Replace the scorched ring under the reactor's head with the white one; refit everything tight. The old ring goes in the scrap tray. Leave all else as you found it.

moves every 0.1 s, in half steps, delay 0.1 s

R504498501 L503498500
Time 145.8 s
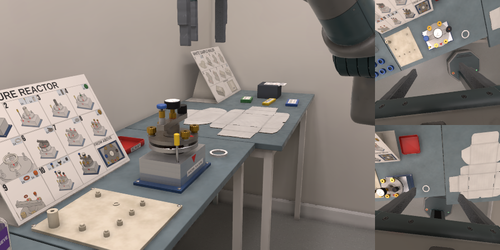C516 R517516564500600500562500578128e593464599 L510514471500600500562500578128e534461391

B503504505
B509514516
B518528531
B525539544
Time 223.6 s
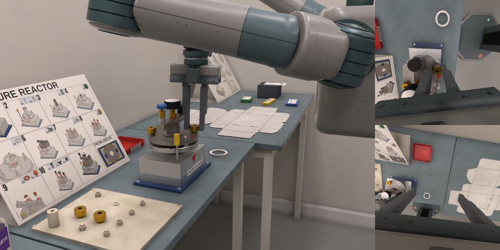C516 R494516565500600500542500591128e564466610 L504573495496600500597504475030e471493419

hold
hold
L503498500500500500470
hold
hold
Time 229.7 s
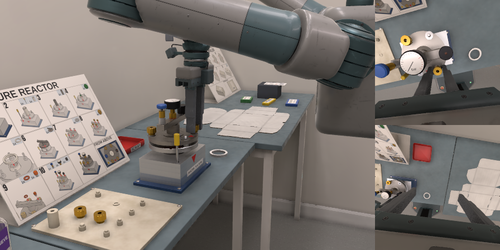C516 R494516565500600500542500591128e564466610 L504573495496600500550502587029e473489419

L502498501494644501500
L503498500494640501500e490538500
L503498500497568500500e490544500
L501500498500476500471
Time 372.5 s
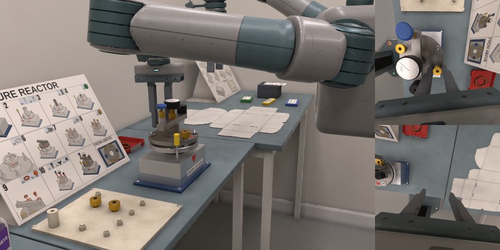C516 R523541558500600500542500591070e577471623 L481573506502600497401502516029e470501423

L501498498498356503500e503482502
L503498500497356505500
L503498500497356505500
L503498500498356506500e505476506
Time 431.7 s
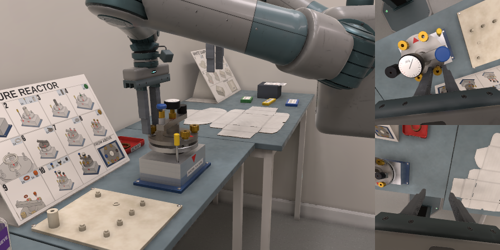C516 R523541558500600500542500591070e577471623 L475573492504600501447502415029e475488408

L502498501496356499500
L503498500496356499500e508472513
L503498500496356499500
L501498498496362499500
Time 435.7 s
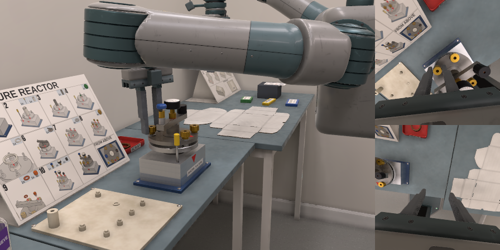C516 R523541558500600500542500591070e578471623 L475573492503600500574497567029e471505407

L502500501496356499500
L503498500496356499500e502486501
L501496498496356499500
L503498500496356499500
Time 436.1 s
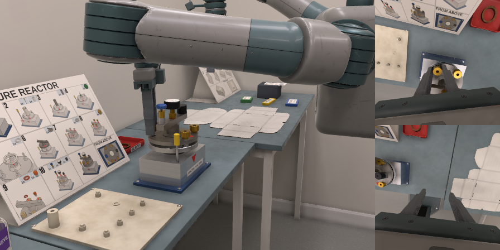C516 R523541558500600500542500591070e578471623 L475573492503600500498500600029e472503407

L502498501496356499500e502484504
L503498500496356499500
L501498498496354499500
L503498500496354499500e502484504
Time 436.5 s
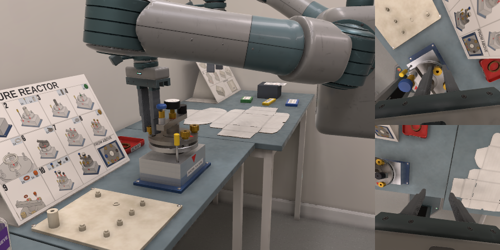C516 R523541558500600500542500591070e578471623 L475573492504600500424503564029e472500407

L503498500494356501500
L503496500494356501500
L503498500494356501500e502484504
L502498501496356499500
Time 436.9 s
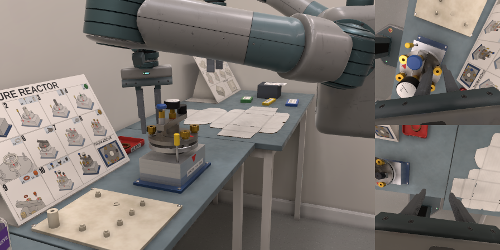C516 R523541558500600500542500591070e577471623 L475573492504600500401504484029e473497407

L500498500496356499500e504478505
L501498498496354499500
L503498500494354501500
L503498500494356501500e504478508
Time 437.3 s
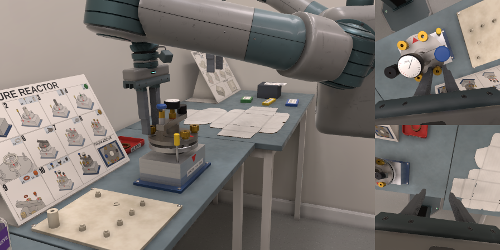C516 R523541558500600500542500591070e577471623 L475573492504600500447502415029e473494407

L503498500496356499500
L502498501496356499500
L501498498496356499500e504480508
L503498500496362499500
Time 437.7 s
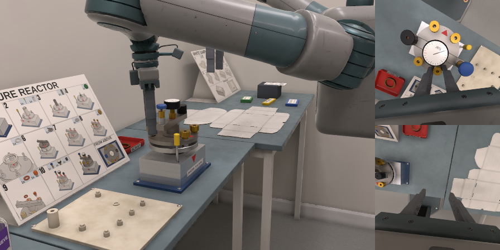C516 R523541558500600500542500591070e578471623 L475573492504600501529499404029e474490408

L501498498497432500500
L503498500500524500471
L503498500502598501500e495516504
L503498500504632501500
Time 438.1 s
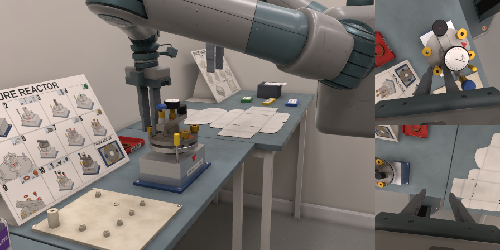C516 R523541558500600500542500591070e577471623 L475573492503600501569498428025e475488408

L503498500504642501500
L503498500506644499500e494522498
L503498500506646499500
L503498500507646500500
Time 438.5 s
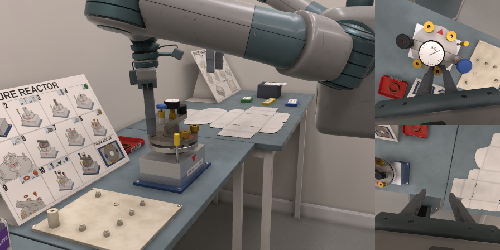C516 R523541558500600500542500591070e578471623 L475573492503600500497500400024e474492408

L503498500507646500500e495524497
L503498500508644499500
L503498500507644497500
L503500500507644497500e496522495
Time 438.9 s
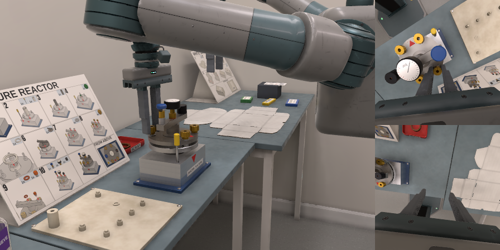C516 R523541558500600500542500591070e578471623 L475573492503600499422502437024e473495408

L503500500507644497500
L503500500507644497500
L503500500504644498500
L503500500504646498500e496518502
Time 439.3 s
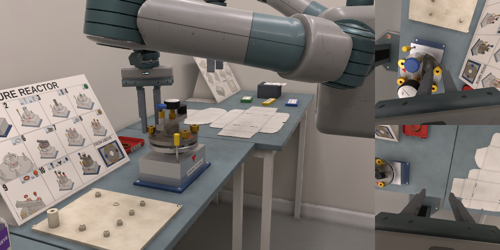C516 R523541558500600500542500591070e578471623 L475573492503600501402502517024e473498407

L503500500503646500500
L503500500506646499500
L503500500506644499500
L503500500506644499500e497516500
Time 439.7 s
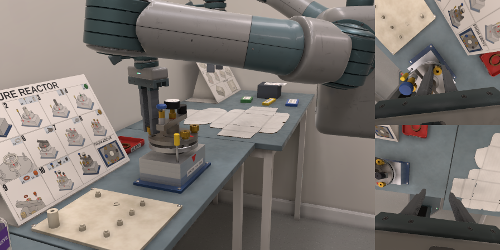C516 R523541558500600500542500591070e578471623 L475573492503600500449502586024e472501407

L503500500504644501500
L503498500506646502500
L503498500507646500500
L503498500507646500500e498516499
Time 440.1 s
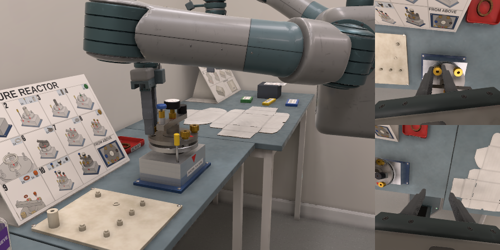C516 R523541558500600500542500591070e578471623 L475573492503600499531500595024e471504407

L503498500506644499500
L503498500506614499500
L503498500504568498500
hold
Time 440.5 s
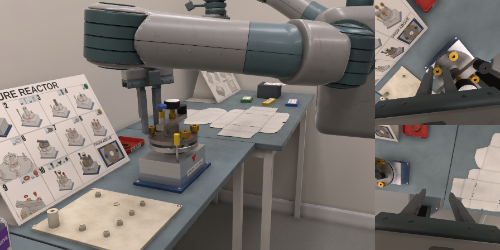C516 R523541558500600500542500591070e578471623 L475573492502600499591498542024e471506408

hold
hold
hold
L503498500500454497510
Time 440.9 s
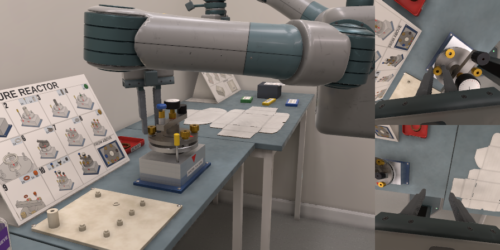C516 R523541558500600500542500591070e578471623 L475573492502600500595498531024e471507407

L503498500500406497505e501492498
L503498500498370499500
L503498500496358499500
L503498500496356499500e502486501
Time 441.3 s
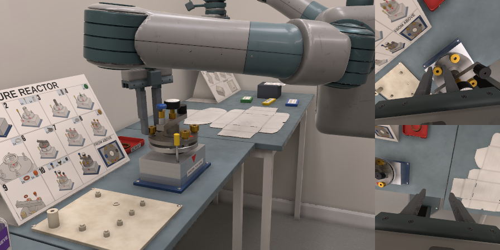C516 R523541558500600500542500591070e577471623 L475573492503600500574497567029e471506407

L503498500496356499500
L503498500496356499500
L503498500496356499500e502484501
L501498498496354499500
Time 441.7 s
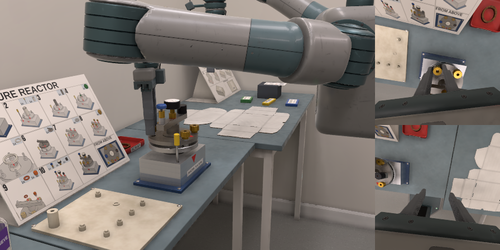C516 R523541558500600500542500591070e578471623 L475573492503600500499500600029e472503407

L500498500496354499500
L501498498496356499500e502486504
L503498500496356499500
L503498500496356499500
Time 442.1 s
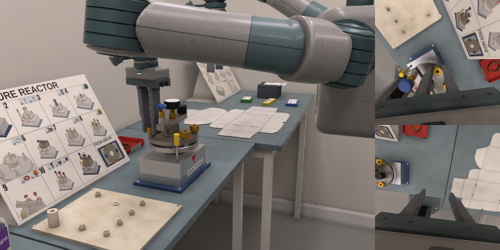C516 R523541558500600500542500591070e577471623 L475573492504600500423503564029e472501407

L503498500496356499500e503480502
L502498501494356501500
L502498501494356501500
L503498500494354501500
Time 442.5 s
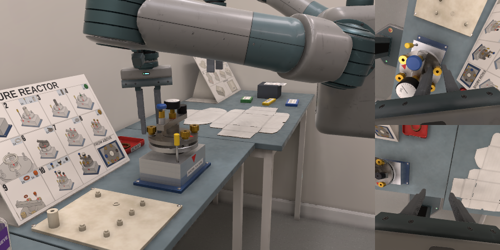C516 R523541558500600500542500591070e577471623 L475573492504600500401504484029e473497407

L501498498496354499500e503484502
L503498500496356499500
L503498500496356499500
L503498500494356501500e504476508
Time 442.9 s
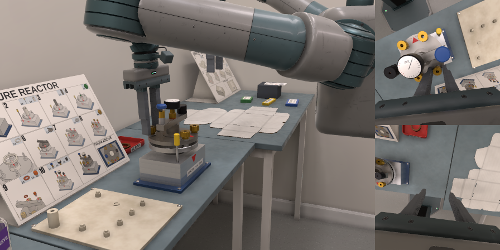C516 R523541558500600500542500591070e577471623 L475573492504600501447502415029e473494407

L503498500494356501500
L503498500496356499500
L501498498496354499500
L501498498496360499500e504480508
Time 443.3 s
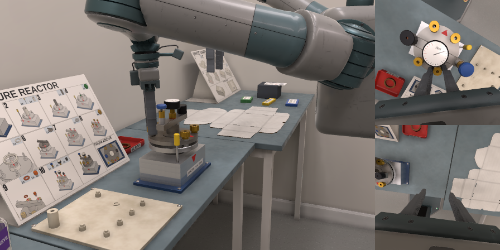C516 R523541558500600500542500591070e578471623 L475573492503600500529499404029e474490408

L500498500497432500500
L502498501500524500471
L503498500503600500500
L503498500504634501500e494522498
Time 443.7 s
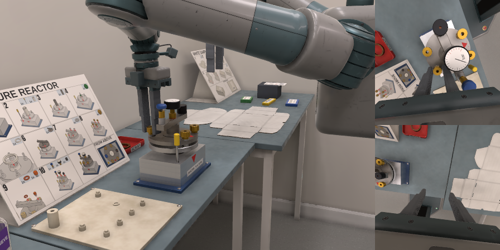C516 R523541558500600500542500591070e577471623 L475573492503600500570498428025e475488408

L503498500504644501500
L503498500506644502500
L503498500506644499500e495520497
L503498500507644500500
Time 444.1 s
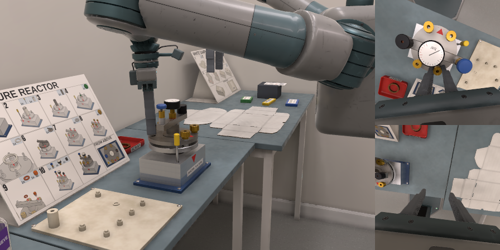C516 R523541558500600500542500591070e578471623 L475573492503600500496500400024e474492408

L503498500506644499500
L503498500508644499500
L503498500507644497500e495526497
L503498500507646497500
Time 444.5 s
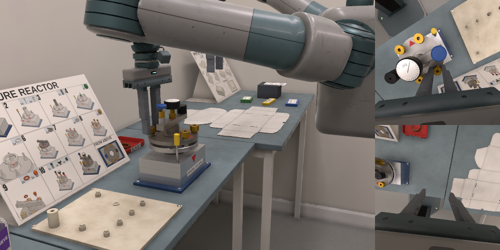C516 R523541558500600500542500591070e578471623 L475573492503600499422501437024e473495408

L503500500507646497500e497520498
L503500500505644496500
L503500500504644498500
L503500500504644498500e496518502
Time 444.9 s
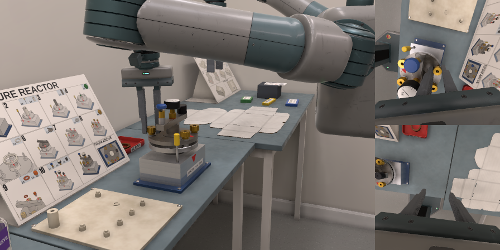C516 R523541558500600500542500591070e578471623 L475573492503600500402502518024e472498407

L503500500506646499500
L503500500506646499500
L503500500506644499500
L503500500504644501500e497516505
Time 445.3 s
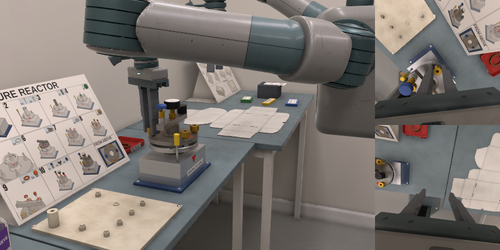C516 R523541558500600500542500591070e578471623 L475573492503600500449501586024e472502407

L503500500504644501500
L503498500506646502500
L503498500507646500500e498516499
L503498500507646500500
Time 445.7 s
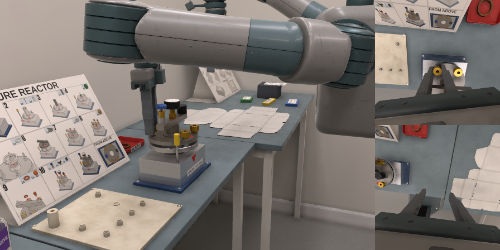C516 R523541558500600500542500591070e578471623 L475573492503600499521500598024e471504407

L503498500506644499500
L503498500506614499500
L503498500504568498500
hold
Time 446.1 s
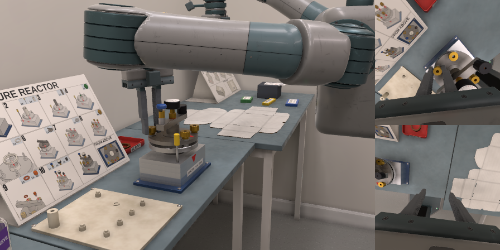C516 R523541558500600500542500591070e578471623 L475573492502600499591498542024e471507407

L503498500502508497500
hold
hold
L503498500501500498510
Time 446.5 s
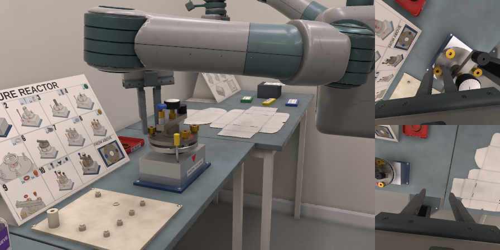C516 R523541558500600500542500591070e578471623 L475573492502600500595498530024e471507407

L503498500501500498505
hold
hold
L503498500501490498500
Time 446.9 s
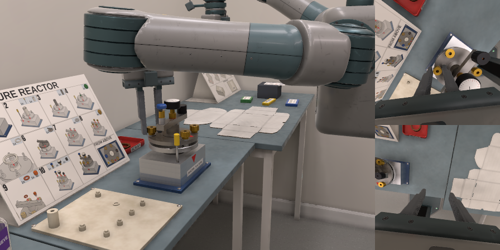C516 R523541558500600500542500591070e577471623 L475573492503600500595497530029e471507407

L503498500498450499500e500492503
L501498498496406499500
L501498498496374499500
L503498500496364499500e502484501
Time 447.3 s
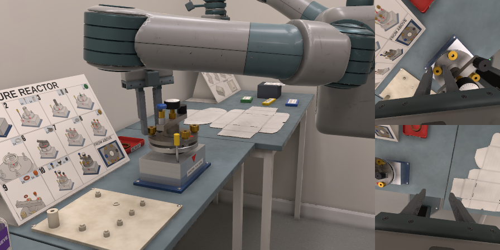C516 R523541558500600500542500591070e578471623 L475573492504600500585497552029e471506407

L503498500496360499500
L503498500496360499500
L502498501496360499500
L502498501496360499500e502484501
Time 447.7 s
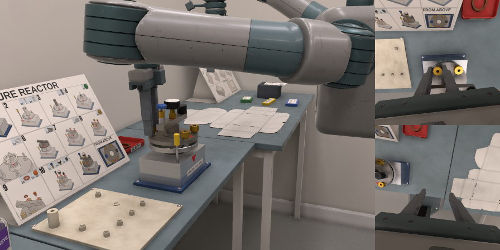C516 R523541558500600500542500591070e578471623 L475573492504600500520499598029e472504407

L503498500496360499500
L503498500494360501500
L501498498494360501500
L500498500496360499500e502486504
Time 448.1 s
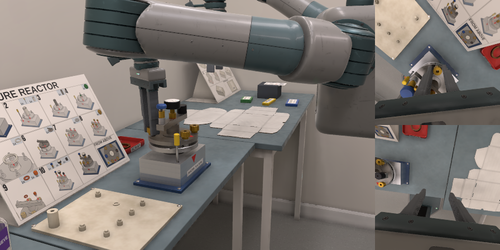C516 R523541558500600500542500591070e577471623 L475573492504600500442502581029e472501407

L502498501496360499500
L503498500496360499500
L503496500496358499500e502484504
L503498500494356501500
